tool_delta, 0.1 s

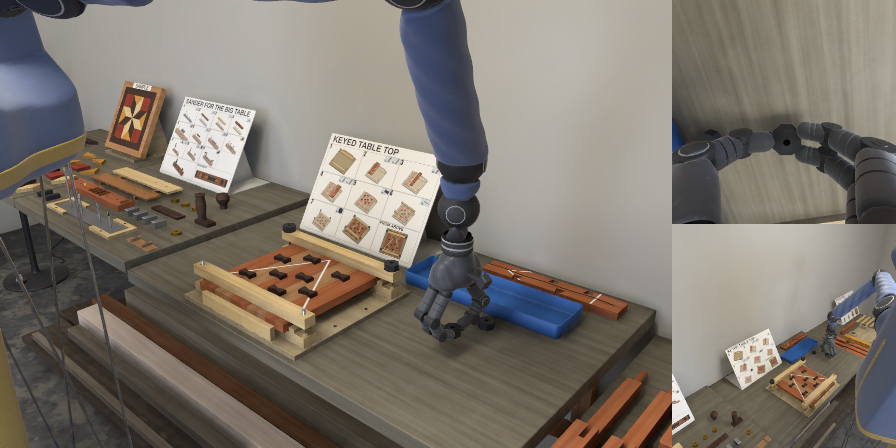R 221 680 1102, 1 100 0, -86 1 -51, 24, tips 0 -23 157, 15 24 160, -15 24 160. Base. Camera 724, -1 37 93, 100 2 0

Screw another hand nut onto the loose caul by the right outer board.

R475536483500500461485t500515492i500485493m500485493 B500500500
